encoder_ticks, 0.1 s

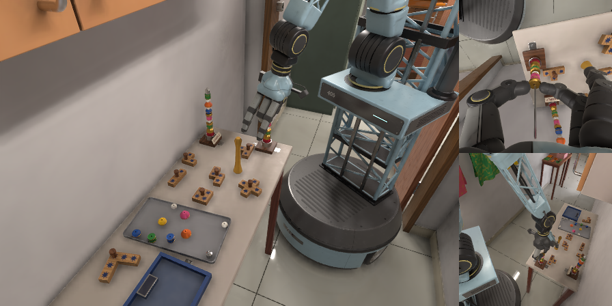R joints 1 8 -7 143 -14 25 -16, 452 -86 820, 7 -13 -99, 94 35 2, 15, tips 0 -22 158, 30 100 174, 0 17 160, -30 100 174. Torso joints 348. Base. Camera 1022 551 1357, -42 -65 -63, -84 55 -1
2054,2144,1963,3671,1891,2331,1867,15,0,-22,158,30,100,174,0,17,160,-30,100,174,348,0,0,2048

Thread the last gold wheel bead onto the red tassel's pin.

2054,2144,1963,3672,1891,2329,1867,17,0,-23,158,30,100,174,0,18,160,-30,100,174,348,0,0,2048
